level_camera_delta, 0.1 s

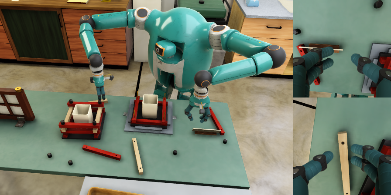R -253 886 1050, 1 100 0, 25 0 -97, 30, tips 0 -24 146, 12 23 147, -12 23 146. L 248 796 781, 5 100 2, -100 4 8, 30, tips 0 24 146, 12 -22 146, -12 -23 147. Base. Camera 945, 1 65 76, 100 -1 0

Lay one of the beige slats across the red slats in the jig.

R500503500500498500501t500500500i500500500m500499500 L500500500500500500499t500500500i500500500m500500500 B500500500
